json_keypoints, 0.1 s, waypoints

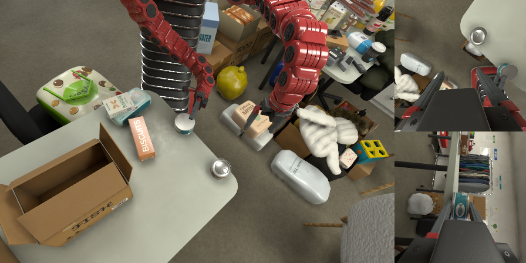R 483 154 761, 97 -26 0, 0 0 100, 40. L 606 375 947, 0 0 -100, 0 -100 0, 80. Camera 1006 83 1531, -52 11 -85, -5 99 16
{"right": {"points": [367.5, 185.6, 761.3, 483.4, 154.5, 731.5, 483.3, 154.5, 791.3]}, "left": {"points": [606.7, 375.1, 1067.4, 606.2, 324.8, 947.5, 606.1, 424.8, 947.3]}}

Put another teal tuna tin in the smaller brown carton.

{"right": {"points": [366.5, 185.8, 761.9, 482.5, 154.9, 749.3, 482.4, 154.8, 774.9]}, "left": {"points": [606.1, 374.4, 1067.7, 605.8, 324.3, 947.8, 605.7, 424.3, 947.7]}}
